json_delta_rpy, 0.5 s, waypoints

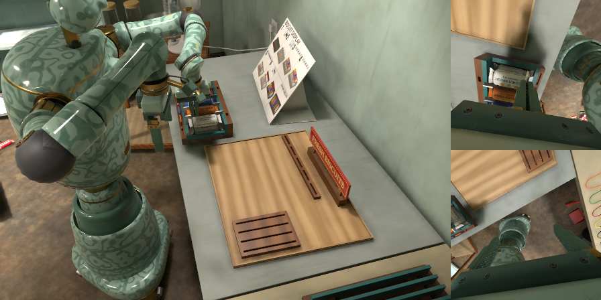R 369 -243 314, 0 0 -100, 0 -100 0, 110. L 396 86 137, -3 13 -99, -97 -23 0, 3. Base. Camera 564 -908 838, -5 75 -66, 100 3 -3

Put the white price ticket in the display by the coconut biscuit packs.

{"right": {"position": {"x": 1.0, "y": -1.2, "z": -0.4}, "rotation": {"roll": 0.1, "pitch": 0.0, "yaw": 0.0}}, "left": {"position": {"x": 0.3, "y": -1.3, "z": -0.4}, "rotation": {"roll": -0.1, "pitch": 0.3, "yaw": 0.2}, "grip": 0.00}, "base": {"forward": -6.0, "left": 7.1, "turn_left": 0.0}}
